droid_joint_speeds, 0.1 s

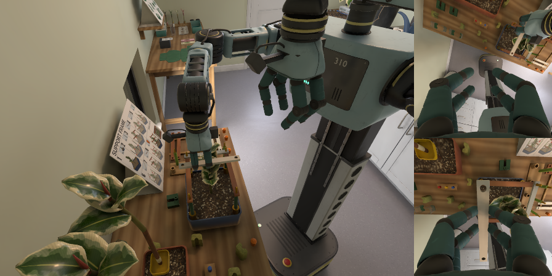R joints 94 16 -94 78 -86 88 -10, 513 -34 355, 0 -1 -100, -31 -95 1, 12, tips 19 -13 130, 19 14 131, -19 14 130, -19 -14 130. L joints 142 37 -109 98 -48 99 -32, 404 141 594, 0 0 -100, 0 -100 0, 30, tips 19 23 131, 19 -23 131, -19 -23 131, -19 23 131. Torso joints 824. Base. Camera 676 389 834, -31 -69 -65, -89 45 -6

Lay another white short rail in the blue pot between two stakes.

[-0.38, -0.35, -0.19, -0.50, -0.22, -0.34, -0.06, 1.00, 0.000, 0.000, 0.000, 0.000, 0.000, 0.000, 0.000, 0.000, 0.000, 0.000, 0.000, 0.000, 0.00, 0.01, 0.00, 0.01, 0.00, 0.00, 0.00, 0.73, 0.000, 0.000, 0.000, 0.000, 0.000, 0.000, 0.000, 0.000, 0.000, 0.000, 0.000, 0.000, 0.000, 0.000, 0.000, 0.00]
